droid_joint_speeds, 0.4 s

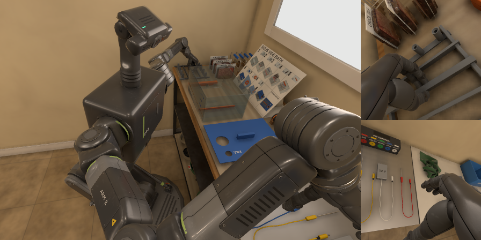R joints 108 41 -56 82 -112 103 -147, 568 -264 365, 0 0 -100, 100 0 0, 96, tips 15 -12 123, 21 106 124, 4 106 125, -13 107 122, -28 104 102. L joints 130 123 -90 48 80 -77 -49, 32 836 30, -9 -6 -99, -86 -50 10, 7, tips 15 -36 124, 24 -58 125, 7 -58 125, -10 -40 61, -21 -39 55. Torso joints 219. Base. Camera 356 -492 719, -21 72 -66, 95 31 4

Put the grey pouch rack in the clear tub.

[0.00, 0.00, 0.00, 0.00, 0.00, 0.00, 0.00, 0.00, 0.000, 0.000, 0.000, 0.000, 0.000, 0.000, 0.000, 0.000, 0.000, 0.000, 0.000, 0.000, 0.000, 0.000, 0.000, -0.39, -0.12, 0.52, 0.05, 0.00, -0.30, 0.15, 1.00, 0.000, 0.000, 0.000, 0.000, 0.000, 0.000, 0.000, 0.000, 0.000, 0.000, -0.002, -0.006, -0.002, -0.003, -0.006, 0.000, 0.000, 0.000, 0.000]
